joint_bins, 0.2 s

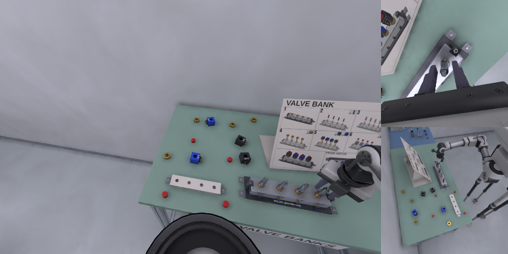R joints 108 95 -93 109 -91 80 -139, 541 -399 83, 10 -8 -99, -64 -77 0, 32. Torso joints 671. Base. Camera 249 15 613, 68 13 -72, 19 -98 0

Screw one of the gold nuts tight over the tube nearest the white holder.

129 132 133 128 133 131 127 74 128 128 128 128
